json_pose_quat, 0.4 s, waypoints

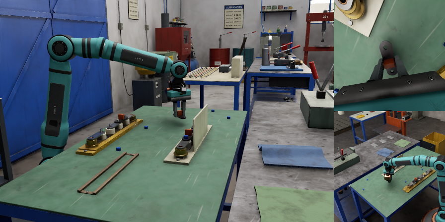R 633 278 49, 0 0 -100, -66 -75 0, 31. Base. Camera 1164 -1110 429, -38 89 -24, 92 39 -2
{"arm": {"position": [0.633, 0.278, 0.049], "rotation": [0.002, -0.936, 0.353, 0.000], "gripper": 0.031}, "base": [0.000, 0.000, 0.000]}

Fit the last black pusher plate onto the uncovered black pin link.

{"arm": {"position": [0.550, 0.138, 0.081], "rotation": [0.000, -0.871, 0.491, -0.001], "gripper": 0.022}}
